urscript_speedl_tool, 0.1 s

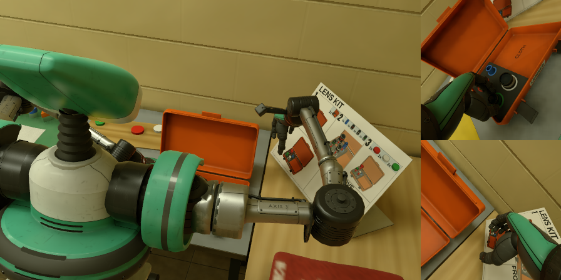R 241 763 1007, 0 100 0, -5 0 100, 60, tips 15 9 125, 21 84 125, 4 84 125, -12 85 122, -27 87 109. L -117 900 926, -1 100 1, -62 0 -79, 26, tips 16 -26 124, 25 -68 125, 6 -67 125, -10 -43 56, -22 -42 51. Base. Camera 950, 3 60 80, 100 -5 0

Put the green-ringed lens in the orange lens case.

speedl(in_tool([0.000, 0.000, 0.000, 0.00, 0.00, 0.00]), a=5) # right
rq_move(95) # right
set_thumb([0.000, 0.000, 0.000]) # right
set_index([0.000, 0.000, 0.000]) # right
set_middle([0.000, 0.000, 0.000]) # right
set_ring([0.000, 0.000, 0.000]) # right
set_little([0.000, 0.000, 0.000]) # right
speedl(in_tool([-0.020, -0.014, -0.107, 0.00, 0.00, 0.00]), a=5) # left
rq_move(169) # left
set_thumb([0.000, 0.000, 0.000]) # left
set_index([0.000, 0.000, 0.000]) # left
set_middle([0.000, 0.000, 0.000]) # left
set_ring([0.001, 0.004, 0.018]) # left
set_little([0.000, 0.000, 0.000]) # left
set_base([0.000, 0.000, 0.00])
